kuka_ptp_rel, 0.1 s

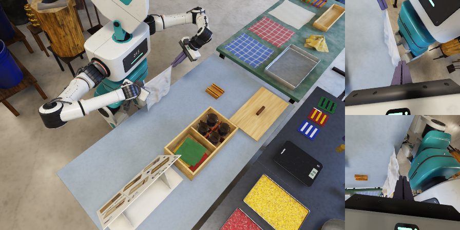R joints 139 64 -127 136 -32 57 140, 236 -90 258, -27 63 -73, -96 -10 27, 1. L joints 91 52 -72 112 133 -103 -37, 288 156 259, -48 -29 -83, -86 36 37, 2. Torso joints 367. Base. Camera 758 -686 1211, -26 48 -84, 85 53 4

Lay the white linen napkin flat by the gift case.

R: PTP_REL {A1 -1.17, A2 0.20, A3 -0.38, A4 -0.34, A5 -1.82, A6 -0.77, A7 -0.08}
R: GRIP(0.6)
L: PTP_REL {A1 -0.74, A2 -0.33, A3 -0.32, A4 -0.64, A5 -1.64, A6 0.59, A7 -1.08}
L: GRIP(0.0)
